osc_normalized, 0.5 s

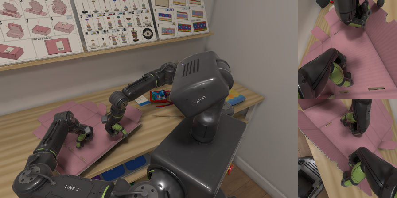R 408 -40 789, -44 -9 -90, 87 20 -45, 11, tips 15 14 108, 20 37 69, 6 44 74, -10 41 66, -21 39 60. L 539 59 744, -3 18 -98, -22 96 18, 7, tips 14 -18 106, 20 -37 68, 6 -44 74, -10 -40 66, -22 -39 60. Base. Camera -79 387 1466, 49 -66 -57, -79 -61 2

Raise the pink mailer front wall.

[-0.113, 0.009, -0.010, 0.039, -0.199, 0.000, 0.81, 0.000, 0.000, 0.000, 0.000, 0.000, 0.000, 0.000, 0.000, 0.000, 0.000, 0.000, 0.000, 0.000, 0.000, 0.000, 0.003, 0.002, -0.002, 0.000, 0.000, 0.000, 0.82, 0.000, 0.000, 0.000, 0.000, 0.000, 0.000, 0.000, 0.000, 0.000, 0.000, 0.000, 0.000, 0.000, 0.000, 0.000, 0.000, 0.000, 0.000]
